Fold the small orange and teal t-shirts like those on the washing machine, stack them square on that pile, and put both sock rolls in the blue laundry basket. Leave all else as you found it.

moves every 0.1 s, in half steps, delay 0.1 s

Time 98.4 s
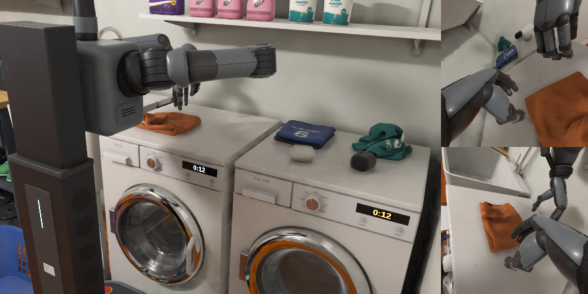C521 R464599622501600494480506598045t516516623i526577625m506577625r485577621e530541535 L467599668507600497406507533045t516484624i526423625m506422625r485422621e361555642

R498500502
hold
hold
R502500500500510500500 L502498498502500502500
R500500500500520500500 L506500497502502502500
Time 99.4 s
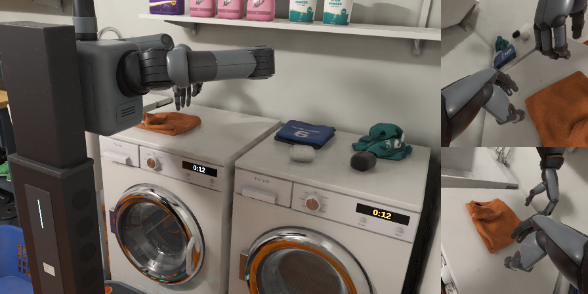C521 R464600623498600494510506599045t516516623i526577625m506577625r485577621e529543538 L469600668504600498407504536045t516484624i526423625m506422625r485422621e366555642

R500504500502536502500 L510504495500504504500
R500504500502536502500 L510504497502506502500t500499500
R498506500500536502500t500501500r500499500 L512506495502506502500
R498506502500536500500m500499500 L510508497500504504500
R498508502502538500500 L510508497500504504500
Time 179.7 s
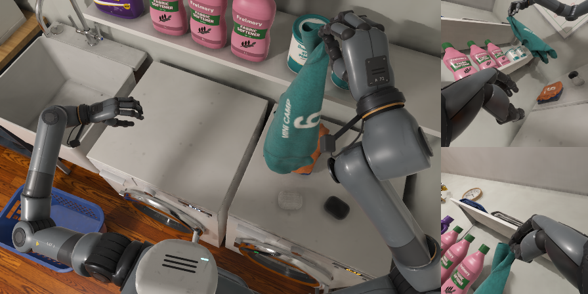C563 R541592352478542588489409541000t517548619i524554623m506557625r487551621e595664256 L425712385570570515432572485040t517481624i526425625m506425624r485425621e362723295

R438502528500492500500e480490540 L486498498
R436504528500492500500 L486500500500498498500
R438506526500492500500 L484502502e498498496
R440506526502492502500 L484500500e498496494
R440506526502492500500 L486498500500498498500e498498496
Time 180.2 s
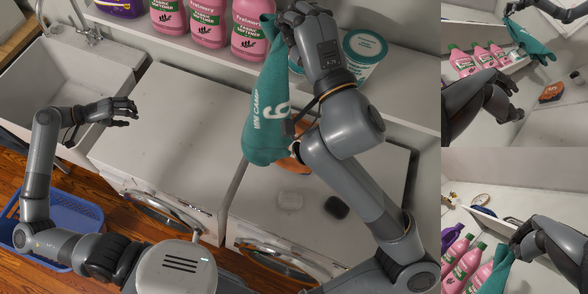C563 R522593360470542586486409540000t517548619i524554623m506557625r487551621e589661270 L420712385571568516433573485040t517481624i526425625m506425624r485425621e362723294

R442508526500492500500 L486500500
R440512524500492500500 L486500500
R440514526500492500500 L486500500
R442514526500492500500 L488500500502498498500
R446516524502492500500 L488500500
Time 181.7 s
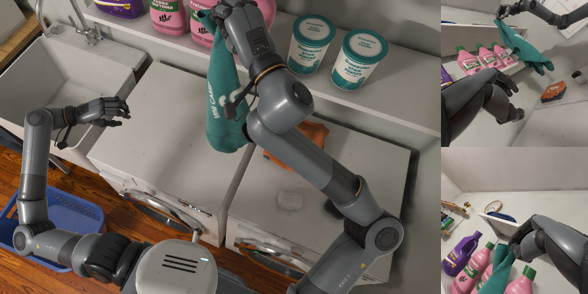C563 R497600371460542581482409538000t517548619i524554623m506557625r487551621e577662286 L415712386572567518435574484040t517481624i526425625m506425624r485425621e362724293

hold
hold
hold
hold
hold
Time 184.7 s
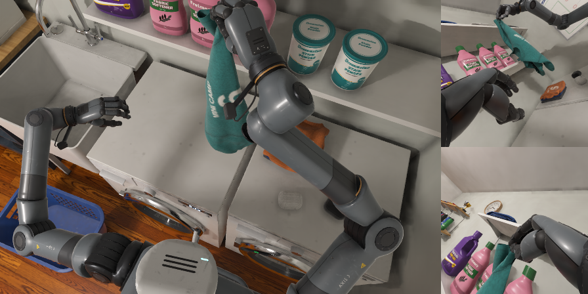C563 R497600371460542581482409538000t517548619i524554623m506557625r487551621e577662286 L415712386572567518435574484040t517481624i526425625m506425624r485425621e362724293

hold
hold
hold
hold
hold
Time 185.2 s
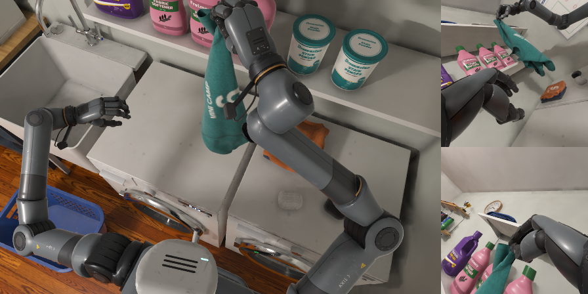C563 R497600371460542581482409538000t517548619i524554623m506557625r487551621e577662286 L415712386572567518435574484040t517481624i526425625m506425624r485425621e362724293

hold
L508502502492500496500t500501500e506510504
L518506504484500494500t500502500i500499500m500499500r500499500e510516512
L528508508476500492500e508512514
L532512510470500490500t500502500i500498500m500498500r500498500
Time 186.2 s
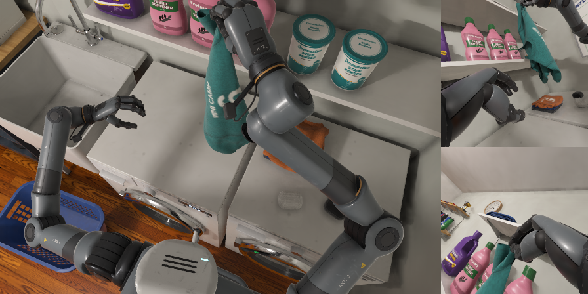C563 R497600371460542581482409538000t517548619i524554623m506557625r487551621e577662286 L427716388581558493445571457045t517484624i526422625m506422624r485422621e366729299

L536514508468500490500t500502500i500498500m500498500r500498500e516522514
L536514508470500490500m500499500
L536514508470500488500m500498500r500498500
L536514508468500488500t500501500
L536514508468500488500t500502500i500499500r500499500
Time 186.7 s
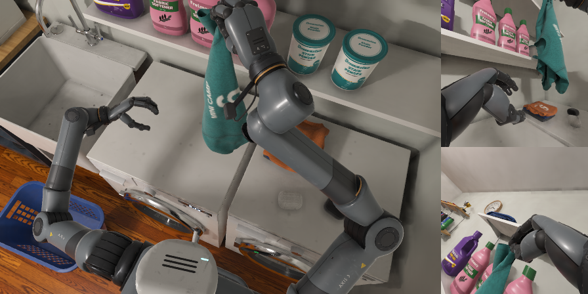C563 R497600371460542581482409538000t517548619i524554623m506557625r487551621e577662286 L439720390587543475452559435049t517486624i526421625m506420624r484420621e369732303

L536516508468500488500m500499500r500499500e514516510
L536516508468500488500i500498500m500499500r500498500e520526510
L536514508470500488500m500499500e518520510
L536514508470500488500t500502500i500498500m500498500
L536516508468500490500r500499500
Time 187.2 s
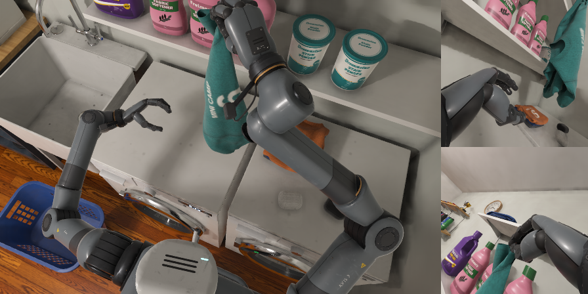C563 R497600371460542581482409538000t517548619i524554623m506557625r487551621e577662286 L448723392590526465457544421052t516487624i527419625m506419624r484418621e373736306

L536516506468502490500m500498500r500499500
L536514506468502488500i500499500r500499500e516518508
L536516508468500488500t500502500i500498500m500499500r500498500e522528504
L538516508470500488500e520522504
L538514506470500490500i500498500m500498500r500498500e514512504
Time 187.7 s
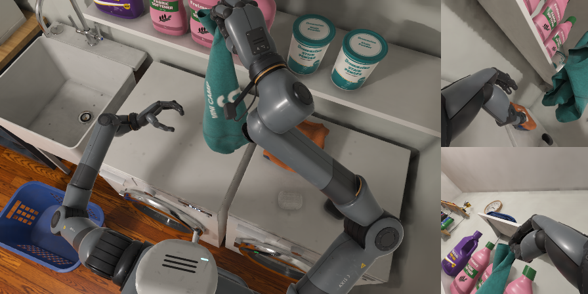C563 R497600371460542581482409538000t517548619i524554623m506557625r487551621e577662286 L458727394591504459459523412057t516490624i527417625m506417624r484417621e377740308

L536516506468500490500e510508504
L536516504468500488500t501501500e508506506
L530512504474500490500e506506504
L522508504482500494500t500501500
L512504502490500498500
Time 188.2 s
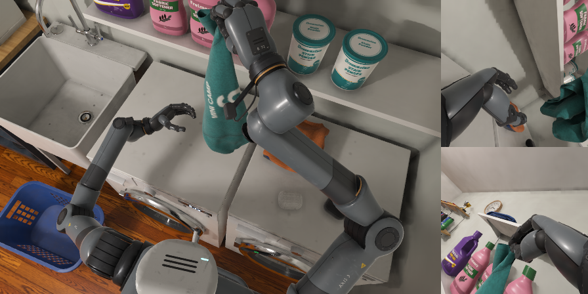C563 R497600371460542581482409538000t517548619i524554623m506557625r487551621e577662286 L467730395590484460460502409060t517491624i527415625m506415624r484415621e380743310

hold
hold
hold
L518500492500500496500
L540500486498500494500
L558502480496500494500
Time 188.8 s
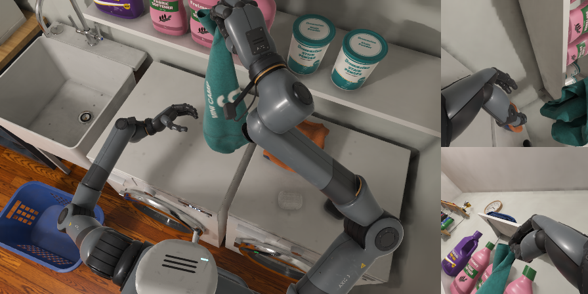C563 R497600371460542581482409538000t517548619i524554623m506557625r487551621e577662286 L469730395590482460460500409060t517491624i527415625m506415624r484415621e381743310

L568502478496500492500
L572502476496500490500
L568502476496500490500e524518504
L564500478496500490500e524516504
L560500480496498490500e528520502
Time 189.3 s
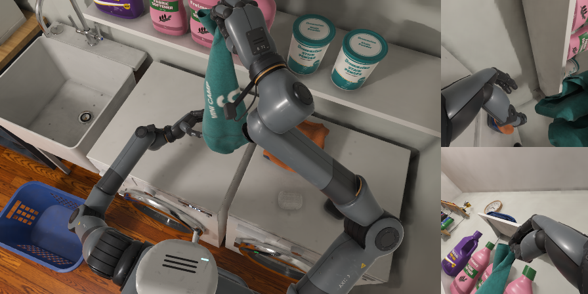C563 R497600371460542581482409538000t517548619i524554623m506557625r487551621e577662286 L487731389588473461459500409060t517491624i527415625m506415624r484415621e387749311

L558502480496498490500e528520502
L554498480496500490500e528518502
L550490480496500492500
L548482482496500492500
L542476484496500490500
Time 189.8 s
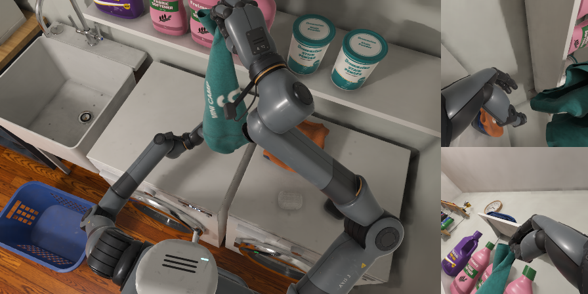C563 R497600371460542581482409538000t517548619i524554623m506557625r487551621e577662286 L504729383585463462460500408060t517491624i527415625m506415624r484415621e396754312

L534472488496500492500
L524472490496500496500
L516472492
L512472494
L510472494
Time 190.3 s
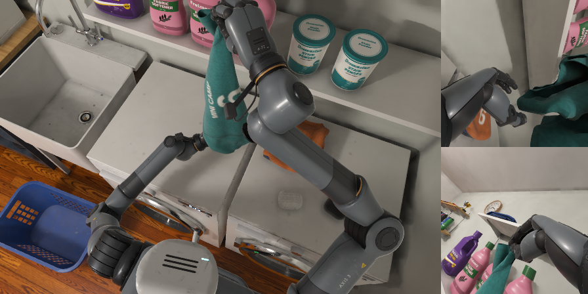C563 R497600371460542581482409538000t517548619i524554623m506557625r487551621e577662286 L511722381583458464460500409060t517491624i527415625m506415624r484415621e398754314

L506476496
L502482498
L500490500
hold
hold
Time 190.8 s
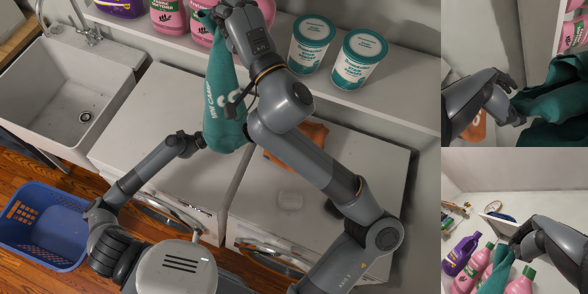C563 R497600371460542581482409538000t517548619i524554623m506557625r487551621e577662286 L512716380583458464460500409060t517491624i527415625m506415624r484415621e396751317

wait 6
L498500500r500503500
L494500500t500493500i500503500m500502500r500505500
L492498502t500498500i500501500r500502500
L492498502t500496500i500504500m500505500r500505500
Lt500496500i500504500m500505500r500505500
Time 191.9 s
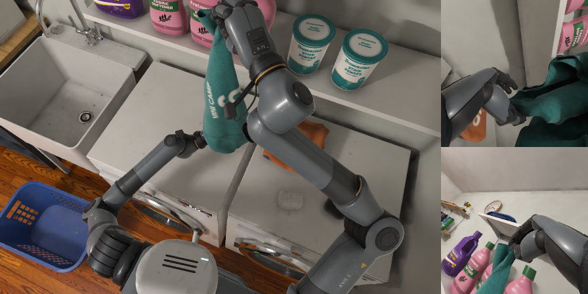C563 R497600371460542581482409538000t517548619i524554623m506557625r487551621e577662286 L511716380583458464460500409055t517488624i527417625m506417624r484419621e396751317

L496500500i500504500m500505500
L498498500t500496500i500505500m500505500r500505500
Lt500496500i500505500m500505500
Lt500496500i499505500m500505500
L500500500m500501500r500503500
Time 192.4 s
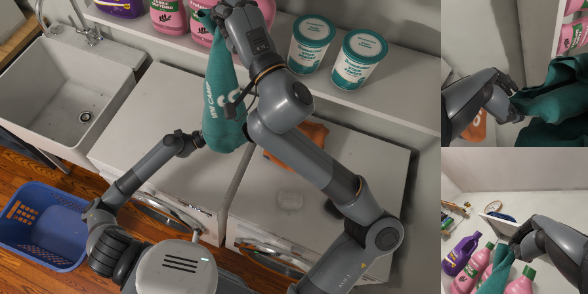C563 R497600371460542581482409538000t517548619i524554623m506557625r487551621e577662286 L510716381583458464460500409043t517483624i526423625m506424624r485426621e395751317

Lt501489498i499507498m500503499r500505500
Lt500499500i500501500m500501500r500501500
Lt500496499i500503499m500502500r500503500
Lt500501501i500500501r500501500
Lt500497500i500501500r500503500
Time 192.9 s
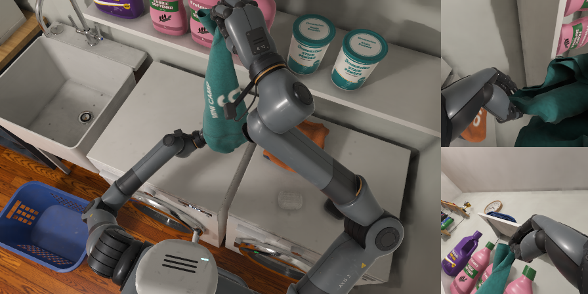C563 R497600371460542581482409538000t517548619i524554623m506557625r487551621e577662286 L510716381583458464460500409032t517476623i526429624m506428624r485430621e395751317

Lt501488498i500506499m500503499r500503500
Lt500498500i500503500m500504500r500502500
hold
Lt500501500m500499500r500502500
Lt501488497i500506499m500502500r500503500
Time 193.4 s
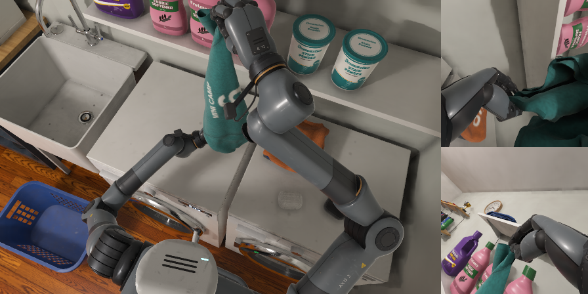C563 R497600371460542581482409538000t517548619i524554623m506557625r487551621e577662286 L510716381583458464460500409024t517473623i525432624m506432624r486433621e396751317

Lt502477493i499512497m500505499
Lt503469487i499518494m500509497
Lt503476489i499515494m500509497r500503500
Lt503481491i499514495m500507498r500504500
Lm500505499
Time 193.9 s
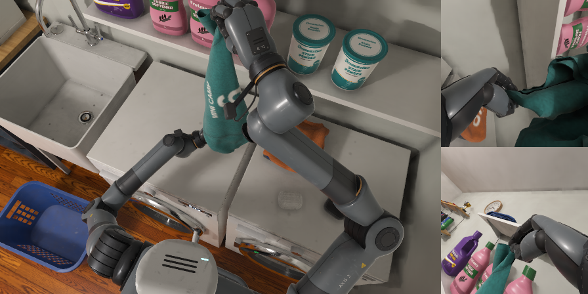C563 R497600371460542581482409538000t517548619i524554623m506557625r487551621e577662286 L510716381583458464460500409000t517453618i525440623m506440622r486438621e396751317

Lt503482491i499517494m500505499r500503500
Lt504481490i498518493m500505499r500503500
Lt504480490i498519493m500506499r500503500
Lr500503500
Lt504480489i498520492m500506498
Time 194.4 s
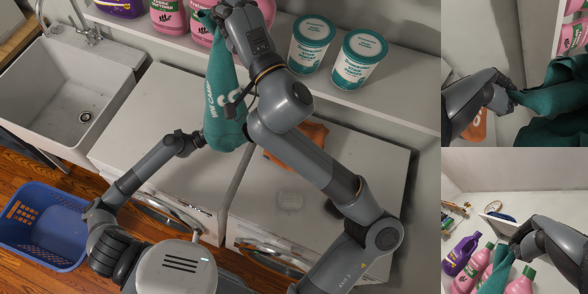C563 R497600371460542581482409538000t517548619i524554623m506557625r487551621e577662286 L510716381583458464460500409000t517452618i525439624m506442622r486442621e396751317

Lt505479489i498521492m500506498r500503500
hold
Lt505478488m500506497
Li498522491m500507497r500501500
Lr500501500
hold
Lt505477487m500507497
hold
R504502498498500498500 L490496502502500502500
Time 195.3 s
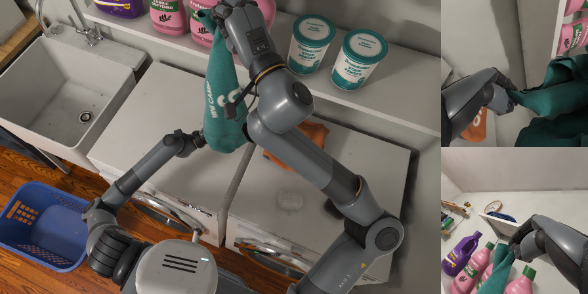C563 R497600371460542581482409538000t517548619i524554623m506557625r487551621e577662286 L510716381583458464460500409000t516452619i525440625m506443623r487446621e395751317

R510504494 L472492506504500506500
R518508490496502498500e516498482 L452486508506500512500
R524514488496504498500e520498478 L438478512506500516500
R524520486494504498500 L434472512508500518500
R526524488494504498500 L436468512512500518500i498522490e446442500
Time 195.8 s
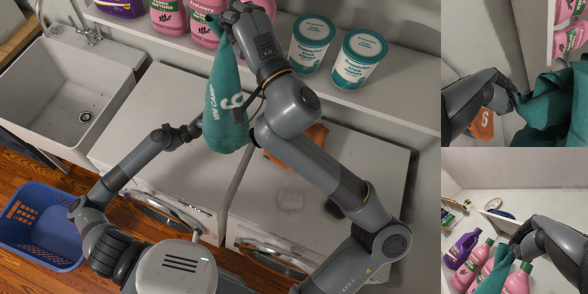C563 R501602369462545581481411541000t517548619i524554623m506557625r487551621e580662282 L499713383587468462460499408000t516452619i525440625m506443623r487446621e387744317

R528526488494504496500 L440464512514500518500
R528528488494504496500 L440460514516498516500
R526530486494502498500 L442454512520498516500
R526536486492502498500 L440448510520498516500
R526540486492504496500 L442442510520498518500
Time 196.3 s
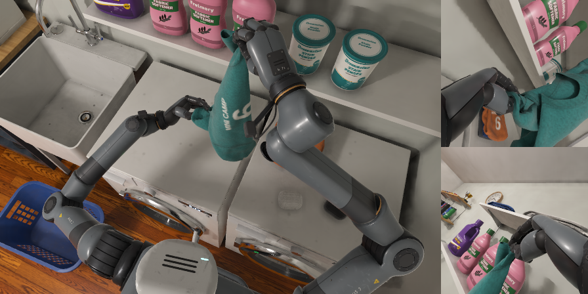C563 R508610366466550579480413546000t517548619i524554623m506557625r487551621e587665276 L482703387591488460461507408000t516452619i525440625m506444623r487446621e375730315

R524544484494504496500 L446440510520498518500e476450496
R524546484494502498500 L450438510520498516500e482452500
R524546486492502498500 L454438508520498516500r500501500e484456498
R522546488492502496500 L460438504520498516500e488458500
R520548488494502496500 L462436502520498516500
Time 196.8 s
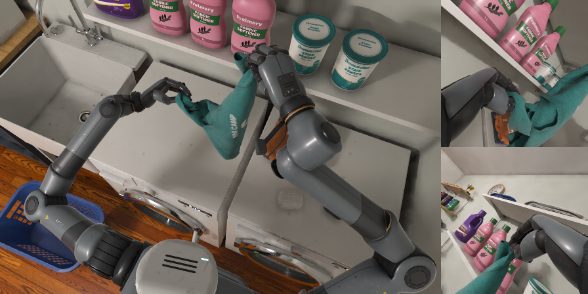C563 R515623362469556577480417552000t517548619i524554623m506557625r487551621e593670269 L468687389592511463461518410000t516451619i525440625m506444623r487446621e368717314

R520552488494502498500 L464434500520496516500
R520554490494502498500 L468432498520494516500
R518556490494504498500e516514466 L470432498520492516500
R516560490492504498500 L472430498520492514500
R516562490492502498500 L474428496520494514500e494452498
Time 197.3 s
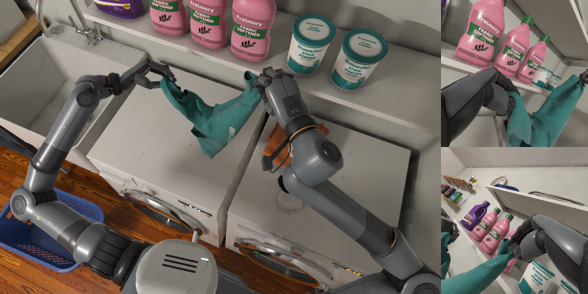C563 R521640359473561574480421558000t517548619i524554623m506557625r487551621e599676258 L458668390590533473463530412000t516451619i525440625m506444623r487447621e366704314

R516564490492502496500 L474426496520494514500e498448500
R514566490494502496500 L478426494520492516500
R514568490494502498500 L480422494520492516500
R512564492494502498500 L484430494518494514500
R508552494494502498500 L490446494514494510500m500507497
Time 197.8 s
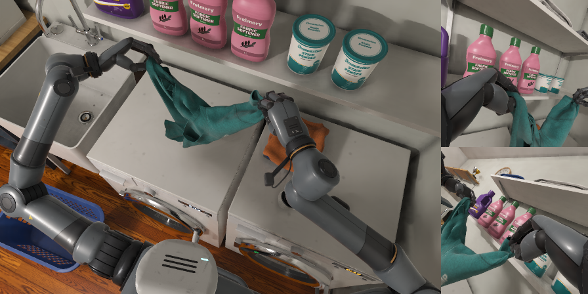C563 R525656356476565572479424562000t517548619i524554623m506557625r487551621e602681252 L452651389586548485463539416000t516451619i525440625m506444623r487447621e366692314

R506532498 L494466496508496506500
R502512500 L496486498
hold
hold
hold
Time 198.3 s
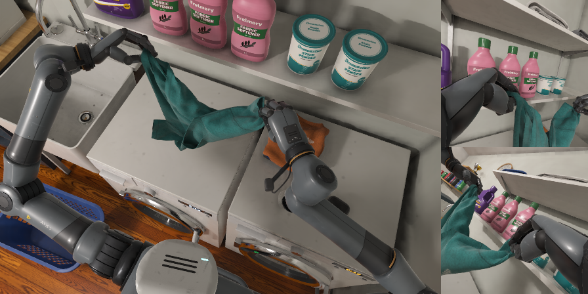C563 R526662356477567570479426564000t517548619i524554623m506557625r487551621e603684249 L451645389585552489463542417000t516451619i525440625m506444623r487447621e367687313

hold
hold
hold
hold
hold
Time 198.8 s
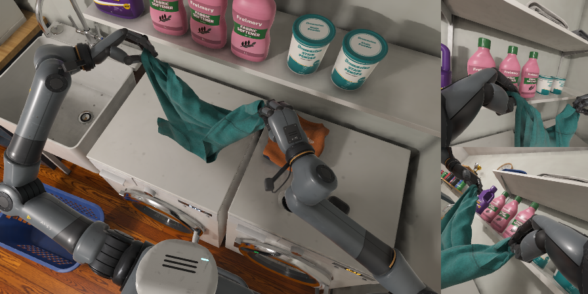C563 R526662356477567570479426564000t517548619i524554623m506557625r487551621e603684249 L451645389585552489463542417000t516451619i525440625m506444623r487447621e367687313

hold
hold
hold
hold
hold
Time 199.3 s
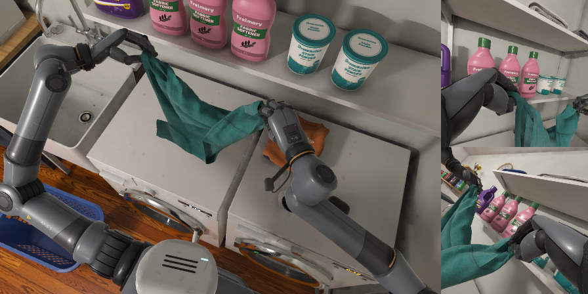C563 R526662356477567570479426564000t517548619i524554623m506557625r487551621e603684249 L451645389585552489463542417000t516451619i525440625m506444623r487447621e367687313

hold
hold
hold
hold
R492514502 L506486496502500500500
R482530506498500500500 L510470494504498502500
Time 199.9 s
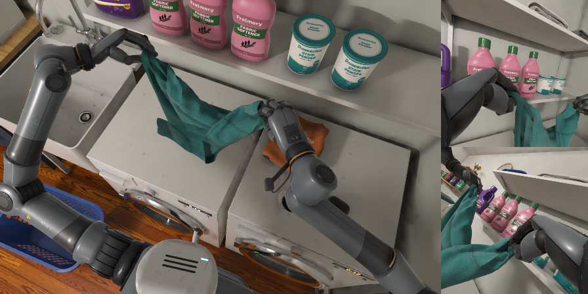C563 R525662356477567571479426564000t517548619i524554623m506557625r487551621e603684249 L451645389585552489463542417000t516451619i525440625m506444623r487447621e367687313

R474544512494500498500 L514458490506498502500
R466556514494500498500 L518448488508498502500
R462560516494500498500 L520444488508496502500
R464560516494500498500e488526542 L520442486506496502500
R464560514494500498500 L520444486506498502500
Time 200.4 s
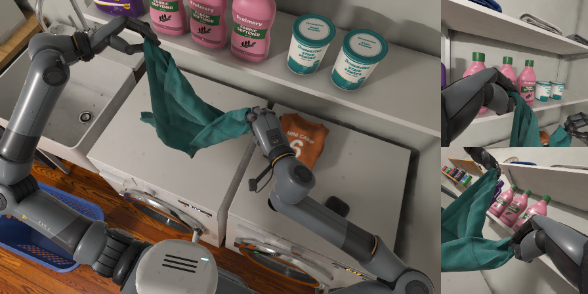C563 R516678360478571567478430568000t517548619i524554623m506557625r487551621e601692260 L456630386584554494464547419000t516451619i525440625m506444623r487447621e369673310

R466558512494500498500 L520446486508498502500
R472550512494500498500 L516454488506498502500
R478536510496500498500 L512466492504498500500
R488520506 L506480496502498500500
R496506502
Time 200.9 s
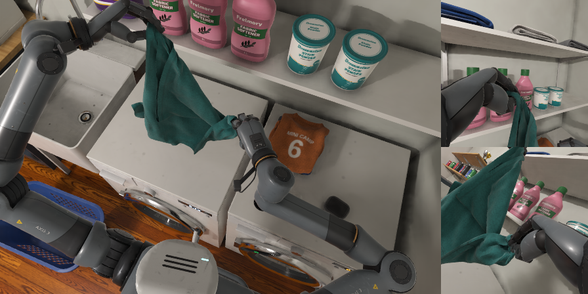C563 R510689363479574564477433570000t517548619i524554623m506557625r487551621e598697268 L460620384583555498465550421000t516451619i525440625m506444623r487447621e373661305

hold
hold
hold
hold
L500500500
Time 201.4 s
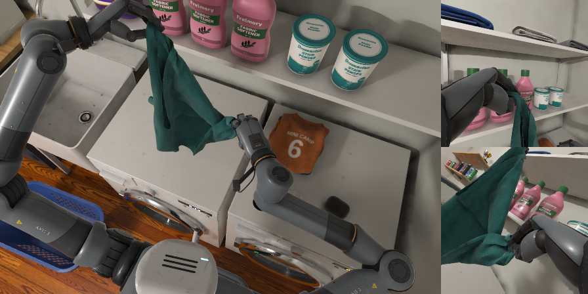C563 R509689363479574564477433570000t517548619i524554623m506557625r487551621e598698268 L460620384583556498465550421000t516451619i525440625m506444623r487447621e374660305

R500500500t504522488
Rt503515493i499487495m500491496r500502500
Rt501499501i500497499m500497498r499506500
Rt500488504i500504501m500502499r499508500
Rt500486504i500504501
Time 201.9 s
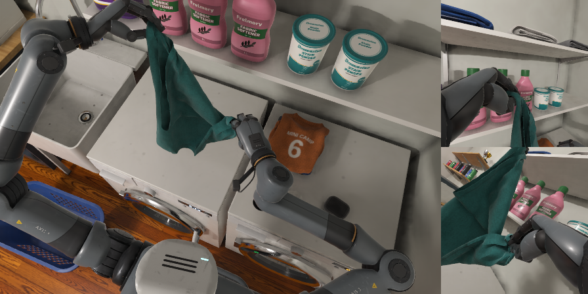C563 R509689363479574564477433570000t517546620i524555624m506557625r487555621e598698268 L460620384583556498465550421000t516451619i525440625m506444623r487447621e374660305

Rt500486504
Rt500493501i500503500m500503500r500503500
Rt500497500i500503500m500503501r500503500 L500498498
Ri500503500
hold
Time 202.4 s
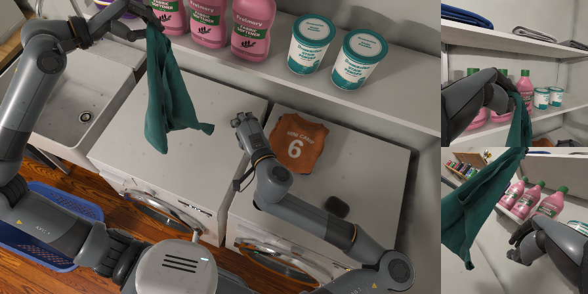C563 R509689363479574564477433570012t517532624i525561625m506561624r486561621e598698268 L460620384583556498465550421000t516451619i525440625m506444623r487447621e374660305

Rt500498500i500503500m500502500r500502500
Rt500497500i500503500m500503500r500503500 L502498500
R502502498t500498500i500502500m500502500r500502500 L502498498
Rt500496500i500504500m500504500r500504500 L502498498
Rt500498500i500502500m500502500r500502500 L502496498
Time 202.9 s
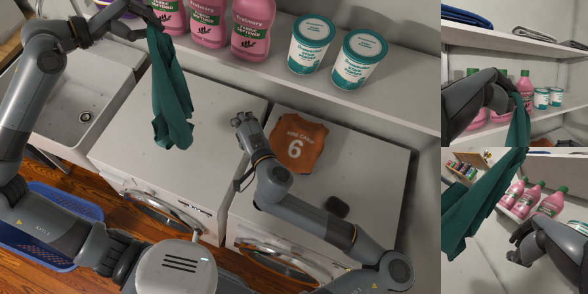C563 R510690363479574564477433570018t517530624i525564625m506564625r486564621e598698268 L460619383583556498465550421000t516451619i525440625m506444623r487447621e374659304

Rt500494500i500505500m500505500r500506500 L502496498
R502500500t500498500i500502500m500502500r500502500 L502496498
Rt500494500i501506500m500506500r499506500 L502496498
R502502498498498504500t500498500i500502500m500502500r500501500 L502496496
R508502494492496512500t500493500i501506500m500506500r499506500 L504496496
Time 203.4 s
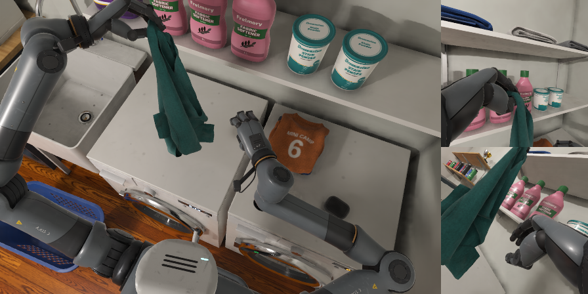C563 R510690363479574564477433570030t517524624i526570625m506570625r485571621e598698267 L461618383583556498465550421000t516451619i525440625m506444623r487447621e374658304

R516504490486492520500t500498500i500501500m500501500r500501500 L504496496
R526508484484492524500t500494500i501506500m500506500r499506500 L506494496
R532512478484492526500t500499500i500501500m500502500r500501500 L506492494
R538514470486490526500t500493500i501506500m500507500r499507500e522486426 L506492494
R542516464486490526500t500498500i500501500m500501500r500501500 L508492494
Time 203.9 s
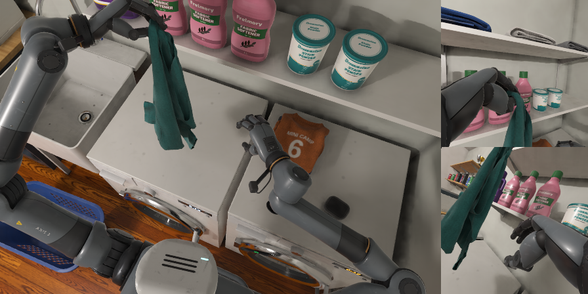C563 R516693357457575551485439578042t517518624i526576625m506576625r485576621e603697253 L462617382583556498465550421000t516451619i525440625m506444623r487447621e375657303

R546518462484490524500t500493500i501506500m500506500r499506500 L508490492
R548518462484490524500t500499500i500502500m500501500r500501500 L506490492
R542516468486492520500t500494500i501507500m500506500r499507500 L504492494
R530512476490496514500t500495500 L504494496
R516506488494498508500
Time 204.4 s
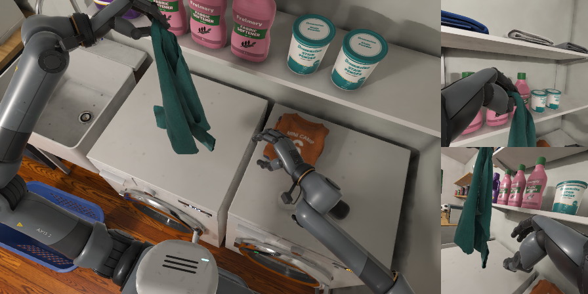C563 R526696348440570538490446584054t517512624i527582625m506582625r484582621e604688235 L464615380583556498465550421000t516451619i525440625m506444623r487447621e376655302

hold
R500500500m500501500
hold
hold
L500498498
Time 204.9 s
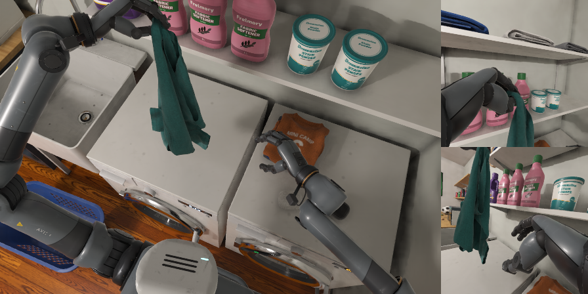C563 R528697347438570537491447585060t517508624i527585625m506585625r484585621e603685231 L464615381583556498465550421000t516451619i525440625m506444623r487447621e376655302

hold
hold
hold
hold
hold
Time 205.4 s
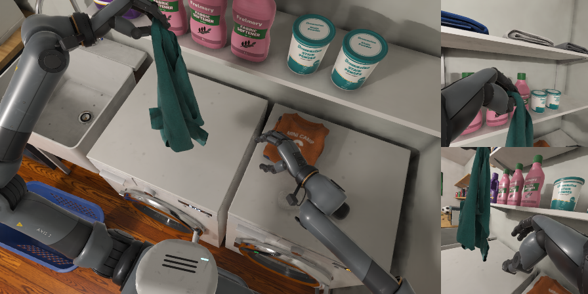C563 R528697347438570537491447585060t517508624i527585625m506585625r484585621e603685231 L464615381583556498465550421000t516451619i525440625m506444623r487447621e376655302

hold
hold
hold
hold
hold
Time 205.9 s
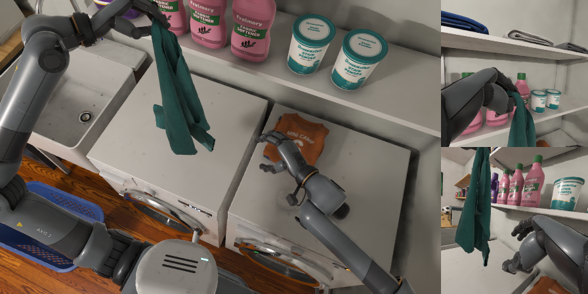C563 R528697347438570537491447585060t517508624i527585625m506585625r484585621e603685231 L464615381583556498465550421000t516451619i525440625m506444623r487447621e376655302

hold
hold
hold
hold
hold
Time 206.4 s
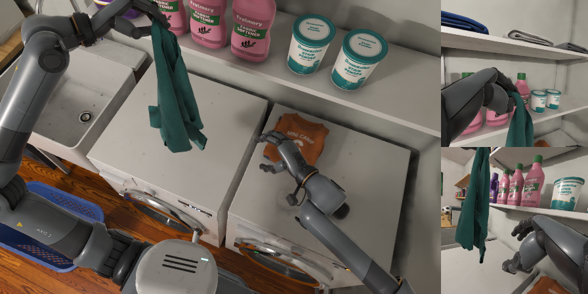C563 R528697347438570537491447585060t517508624i527585625m506585625r484585621e603685231 L464615380583556498465550421000t516451619i525440625m506444623r487447621e376655302

hold
hold
hold
hold
hold
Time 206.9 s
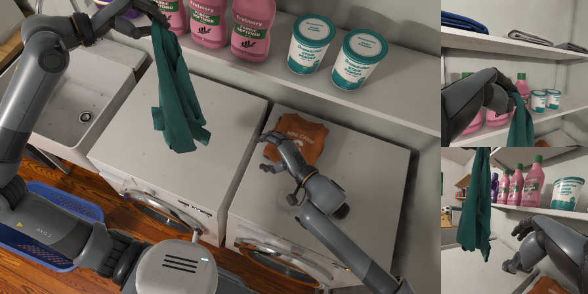C563 R528697347438570537491447585060t517508624i527585625m506585625r484585621e603685231 L464615380583556498465550421000t516451619i525440625m506444623r487447621e376655302

hold
hold
hold
hold
hold
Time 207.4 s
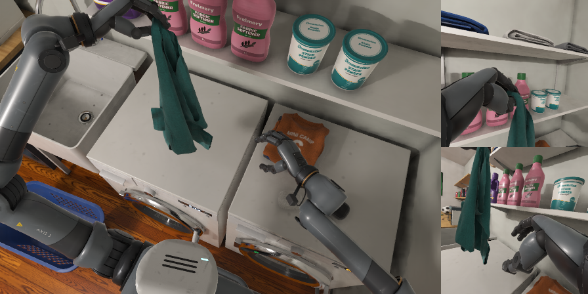C563 R528697347438570537491447585060t517508624i527585625m506585625r484585621e603685231 L464615380583556498465550421000t516451619i525440625m506444623r487447621e376655302

hold
hold
hold
hold
hold
